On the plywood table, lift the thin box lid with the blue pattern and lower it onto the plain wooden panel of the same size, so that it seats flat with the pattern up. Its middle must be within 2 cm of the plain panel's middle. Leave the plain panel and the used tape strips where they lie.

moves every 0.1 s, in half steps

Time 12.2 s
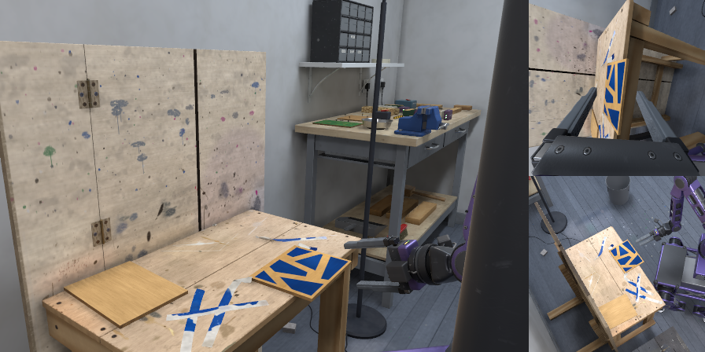C515 R550602444439537570531592478074e605492406

hold
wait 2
R495522507500500502495
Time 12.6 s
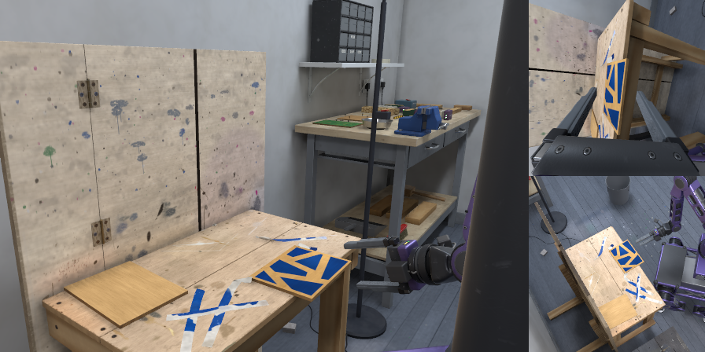C515 R550603444439537570531592478074e605492406

R486544518500498502489
R470540534500496500500
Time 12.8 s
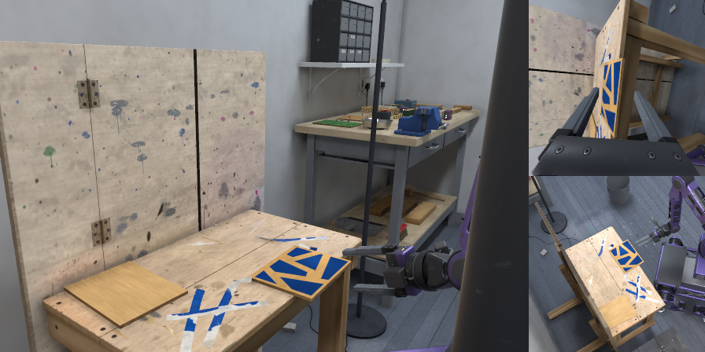C515 R549607446438537569530593478063e605497409

R457522544500496498495e480522521
R453506542500498500500e474506515
